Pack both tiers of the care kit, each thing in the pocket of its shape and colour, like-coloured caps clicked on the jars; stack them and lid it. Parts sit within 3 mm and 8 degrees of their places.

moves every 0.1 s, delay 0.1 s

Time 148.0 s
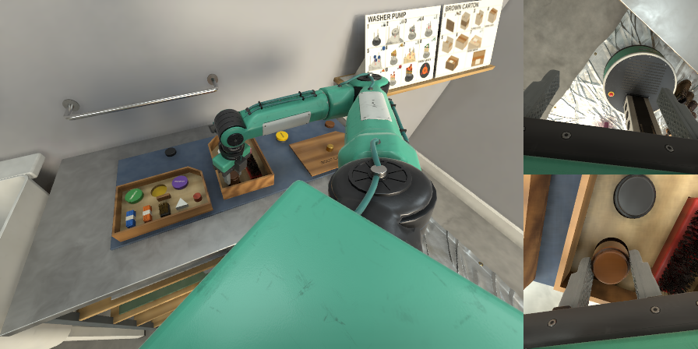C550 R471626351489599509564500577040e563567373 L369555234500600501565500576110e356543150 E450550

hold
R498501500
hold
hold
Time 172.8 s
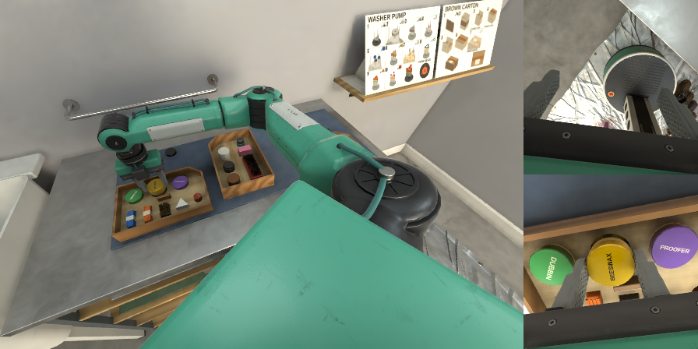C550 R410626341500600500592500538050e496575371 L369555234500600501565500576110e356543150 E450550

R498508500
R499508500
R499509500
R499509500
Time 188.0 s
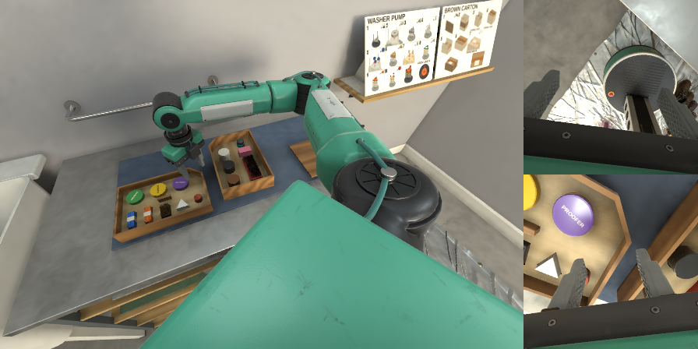C550 R439617349500600500556500583056e524569378 L369556234500600501565500576110e357544149 E450550

R477503483500517500500e484499499
R476504483500517500500
R476504484500518500500
R477504484500517501500
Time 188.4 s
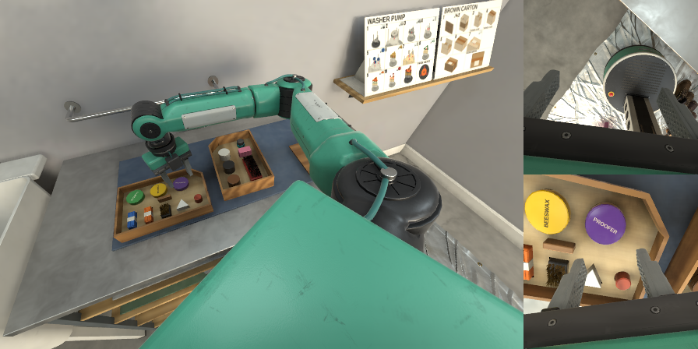C550 R429619341501600500576499565056e512570376 L369556234500600501565500576110e357544149 E450550

R477503484500517501500
R477503484500517500500
R479504485500516500500
R484503489500511500500
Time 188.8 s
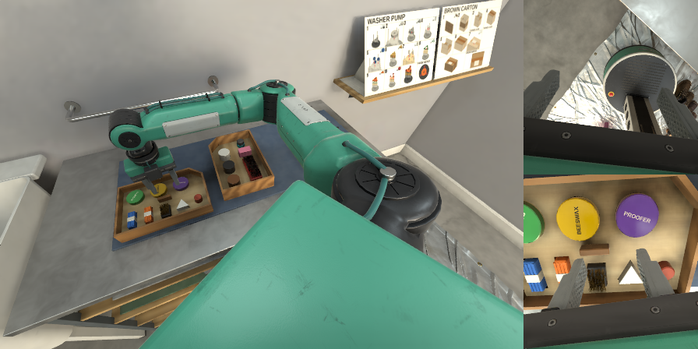C550 R420619334500600500590500544056e502573373 L369556234500600501565500576110e357544149 E450550

R489502493500507500500
R494502497
hold
hold
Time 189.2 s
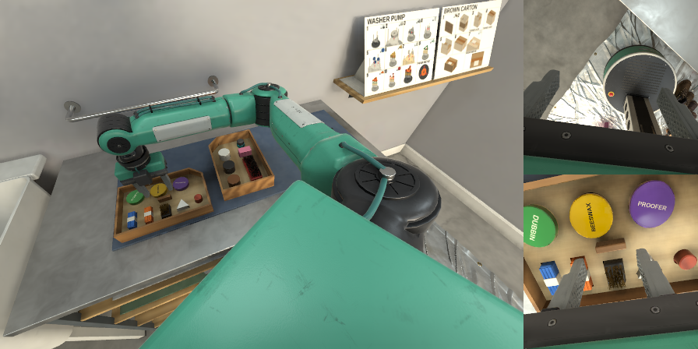C550 R418620333500600500593500538056e499573372 L369556234500600501565500576110e357544149 E450550

hold
hold
hold
hold
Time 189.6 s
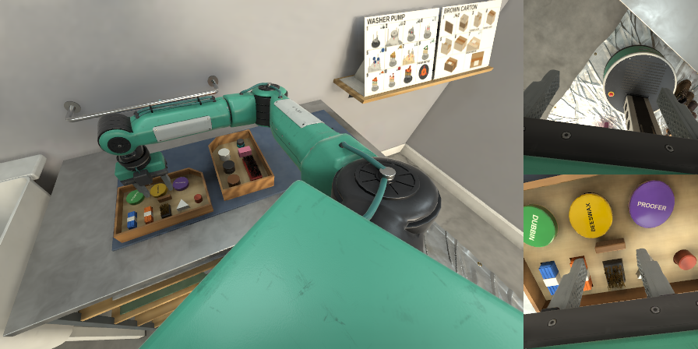C550 R418620333500600500592500538056e499573372 L369556234500600501565500576110e357544149 E450550

R497502500
hold
hold
R499501501
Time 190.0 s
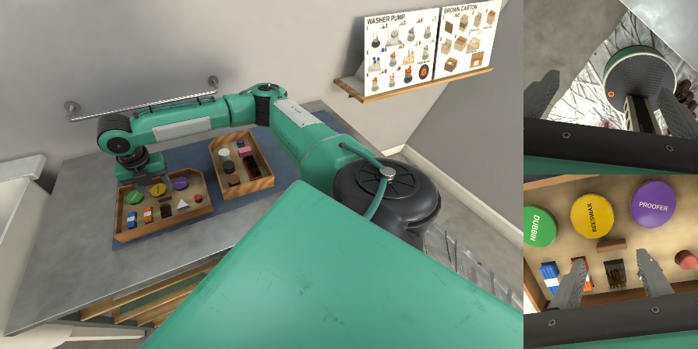C550 R417620333500600500592500538056e499573372 L369556234500600501565500576110e357544149 E450550

hold
R499502500500501500503
R499507500
R499513500500500500495
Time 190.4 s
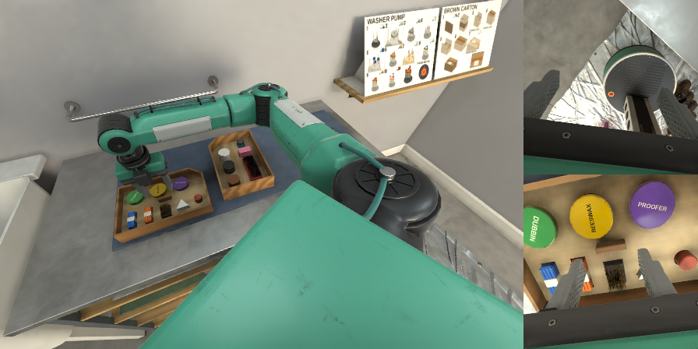C550 R417621333500600500593500537059e499574372 L369556234500600501565500576110e357544149 E450550

R499521501e511503503
R500526501
R500523500
R499516500
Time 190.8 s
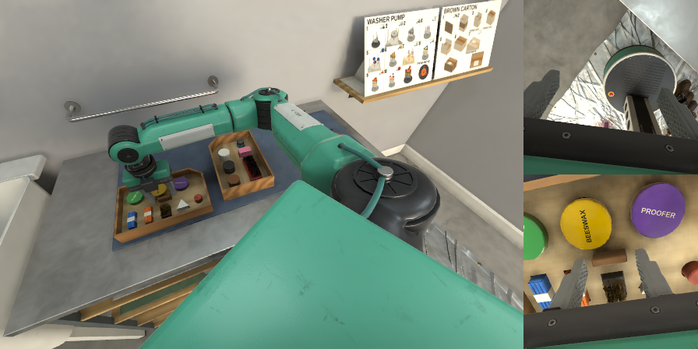C550 R418630333500600500593500538054e500577372 L369556234500600501565500576110e357544149 E450550

R498508500
hold
hold
hold
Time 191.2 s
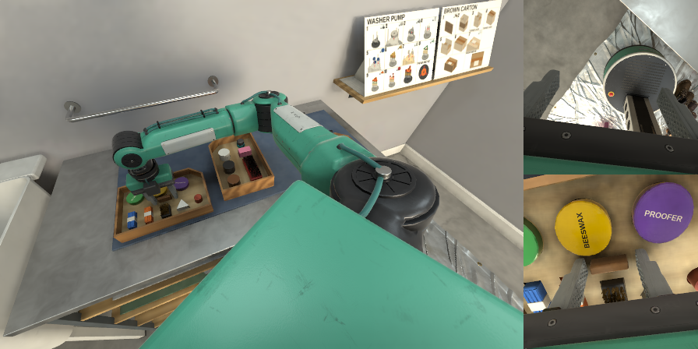C550 R418632333500600500593500538054e500578372 L369556234500600501565500576110e357544149 E450550

R499501500500500500473
hold
hold
hold
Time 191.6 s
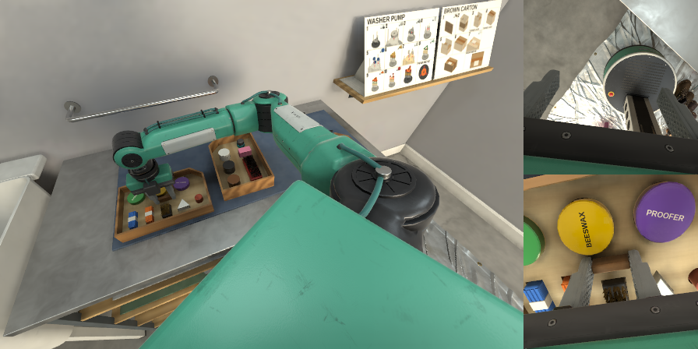C550 R418631333500600500593500538040e500578372 L369556234500600501565500576110e357544149 E450550

hold
hold
hold
hold
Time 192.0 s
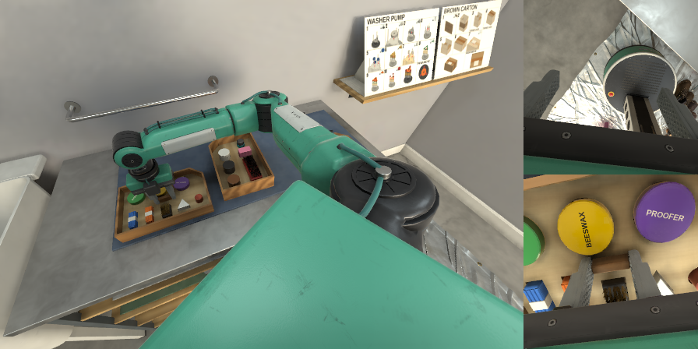C550 R418631333500600500593500538040e500578372 L369556234500600501565500576110e357544149 E450550

R498499500
R498495500
R499485501
R499472501500499500500
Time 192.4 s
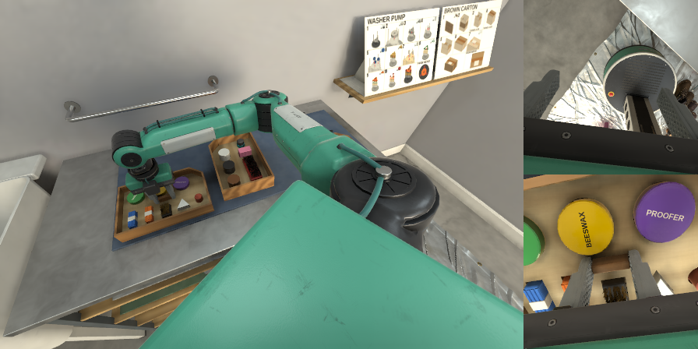C550 R418629333500600500593500538040e500577372 L370556234500600501565500576110e357544149 E450550

R503463503500496500500
R508461507500492500500
R513468511500488501500
R518478515500484500500
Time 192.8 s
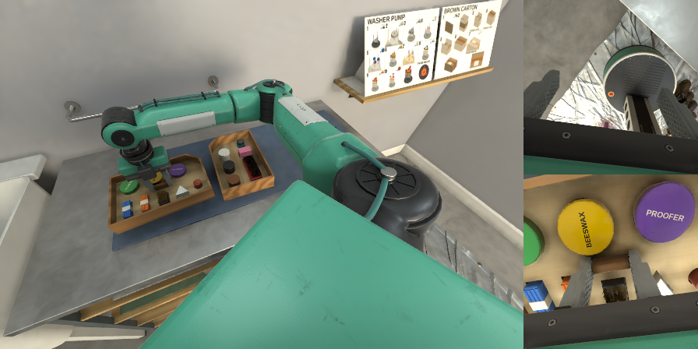C550 R422614336499600500587500548040e504570374 L370556234500600501565500576110e357544149 E450550

R522488517500482500500e535486510
R522495518500482500500
R522498518500482500500
R522499517500482499500
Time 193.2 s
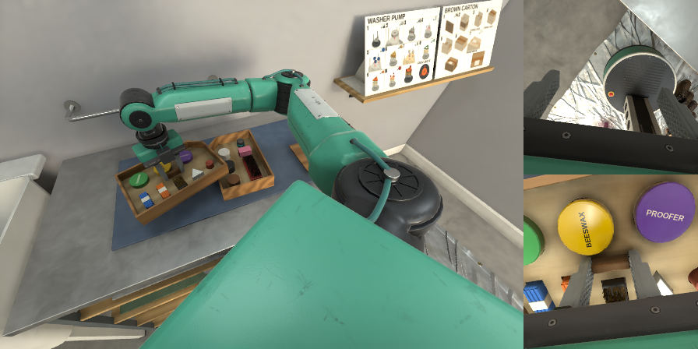C550 R432610344499600500570501571040e516566377 L369556234500600501565500576110e357544149 E450550

R522499517500482499500
R522499517500482500500
R522499518500483500500
R522499518500483500500
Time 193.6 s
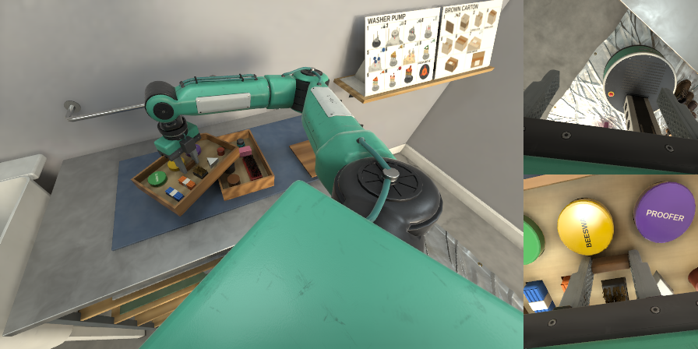C550 R442611352500600500547500588040e529566378 L369556234500600501565500576110e357544149 E450550

R521499517500482500500
R522499517500482500500
R522499518500482500500
R522499518500482499500
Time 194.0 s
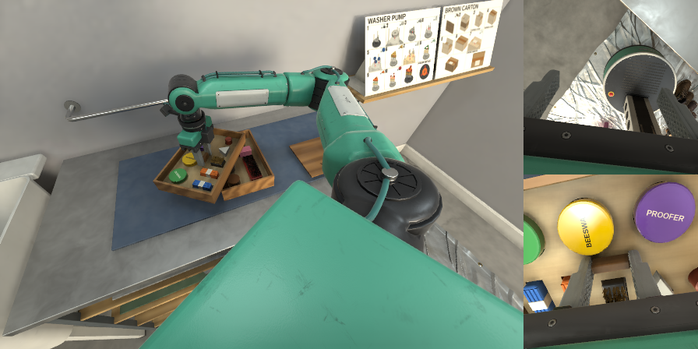C550 R453611360499600500520501598040e541565378 L369556233500600501565500576110e357544149 E450550

R522499517500482499500e535492495
R522499517500482500500e537490494
R522499517500483500500
R522500517500483500500
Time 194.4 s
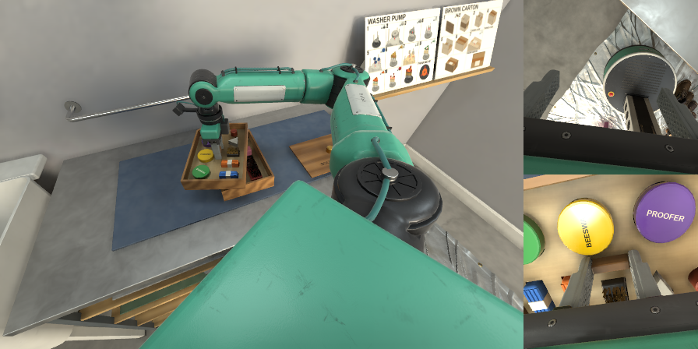C550 R463611367500600499492500600040e553562376 L369556233500600501565500576110e356544149 E450550

R521501517500483500500
R520503516500484500500
R514505512501488500500
R508506507501493499500
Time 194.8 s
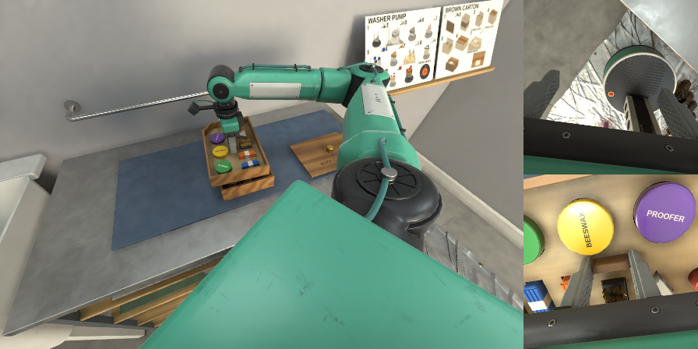C550 R471612374499600500468500595040e562562373 L369556233500600501565500576110e356544149 E450550

R503505503500497499500
R500502501
hold
hold
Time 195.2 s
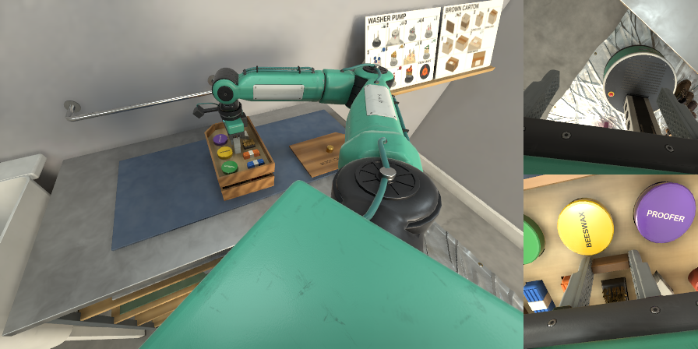C550 R473614375500600500465500594040e563562373 L369556233500600501565500576110e356544149 E450550

hold
hold
R499498499
hold
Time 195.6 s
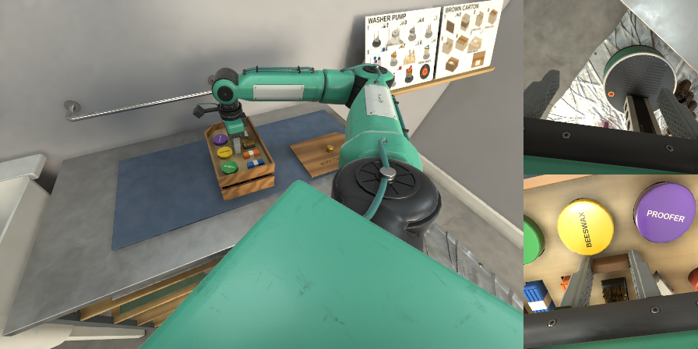C550 R473614375500600500466500594040e563562373 L369556233500600501565500576110e356544149 E450550

hold
R499499500
hold
R499499499500499500500
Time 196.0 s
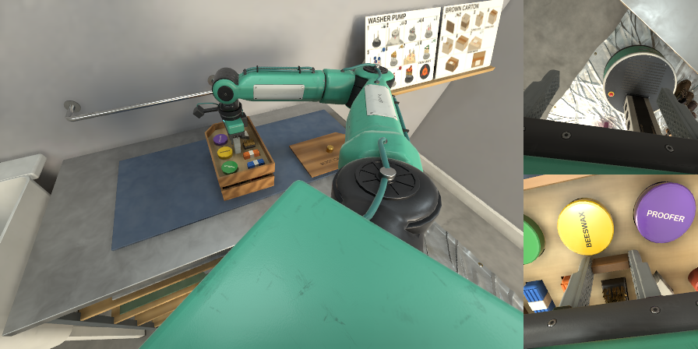C550 R473614375500600500466500594040e563562373 L369556233500600501565500576110e356544149 E450550

R499501499499499500500
R499504500
R499505500
R498504499
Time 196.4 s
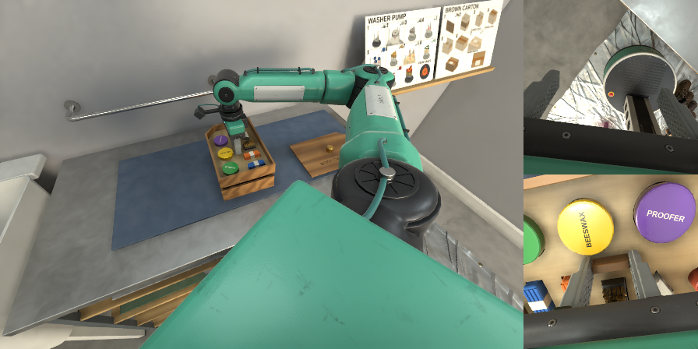C550 R473616375500600499465501594040e564562373 L369556233500600501565500576110e356544149 E450550

R498504499
R499505500
R499505500
R499504500
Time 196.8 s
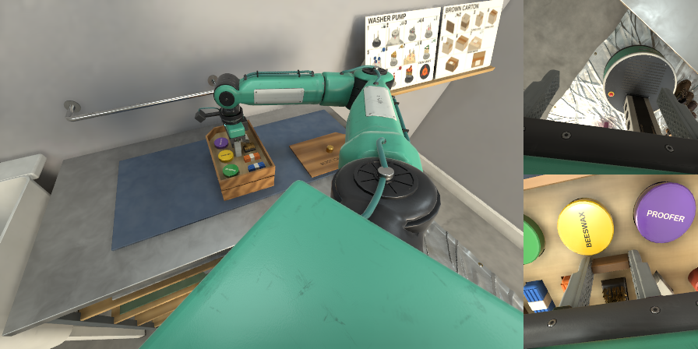C550 R473618375500600499465501594040e564563373 L369556233500600501565500576110e356544149 E450550

hold
hold
hold
R499502499500500499515
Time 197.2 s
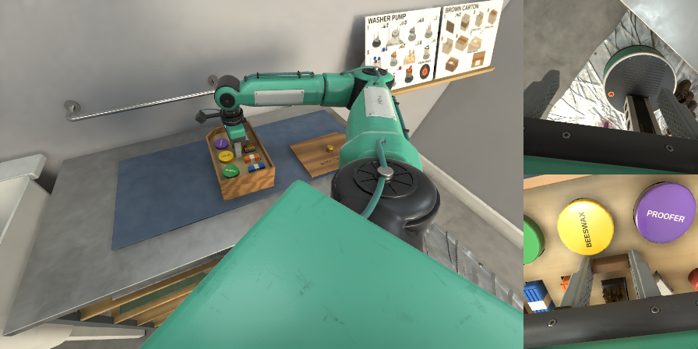C550 R473619375499600500465500594040e564563373 L369556233500600501565500576110e356544149 E450550

R499502499500500499511
hold
hold
R499497501
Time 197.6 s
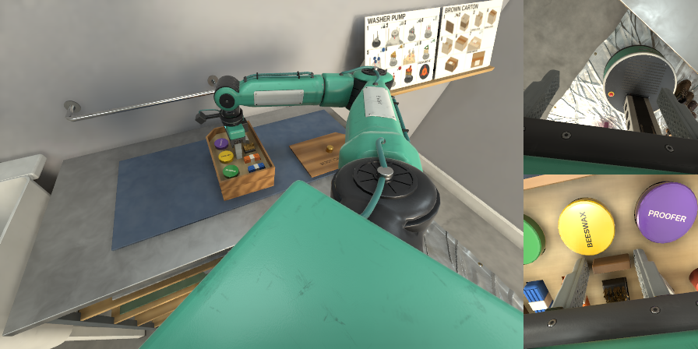C550 R473619375500600500465500594051e564563373 L369556234500600501565500576110e356544149 E450550

R500489501500501500500
R507481501500505500500
R519477504500510500500
R529481506500515500500
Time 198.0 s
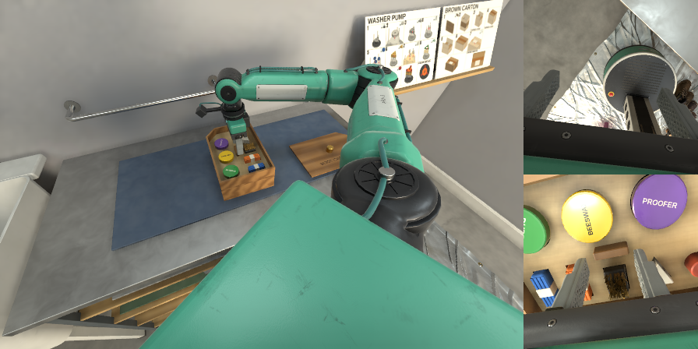C550 R477611376500600500472500596051e568561372 L369556234500600501565500576110e357544149 E450550

R535491507500518500500
R536498507500518500500
R536501507499518499500
R536501508499519499500
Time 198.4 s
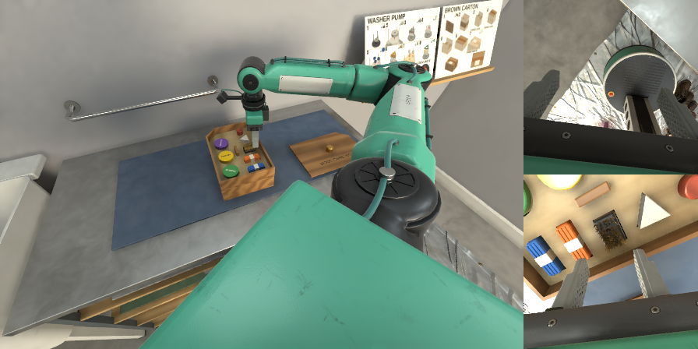C550 R493609379500600499499501600051e583557364 L369556234500600501565500576110e356544149 E450550

R536501508500519500500
R536501507500518500500
R536501507500518499500
R536501507500519499500
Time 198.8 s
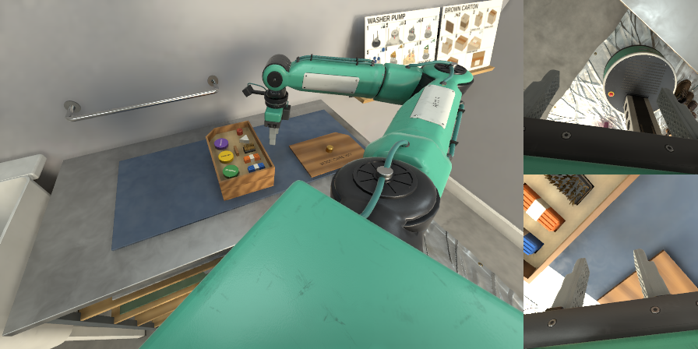C550 R510609382499600499527501596051e596553354 L369556234500600501565500576110e356544149 E450550

R536500507500519500500
R537500508500519500500e530492468
R537501508500518499500
R536501507500518499500
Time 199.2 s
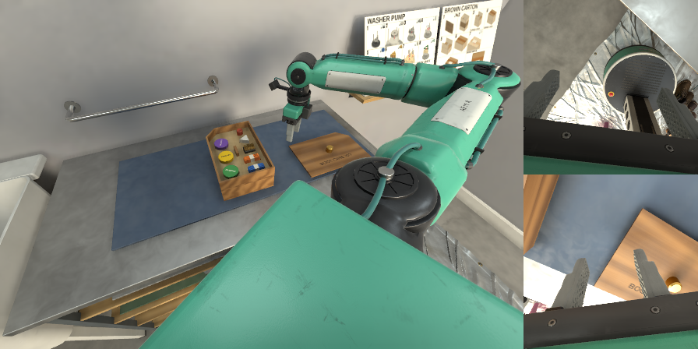C550 R526609386499600500554501584051e607550343 L369556234500600501565500576110e356544149 E450550

R536501507500519500500
R536501507500519500500
R536501507500518499500
R536501508500518499500e517495472
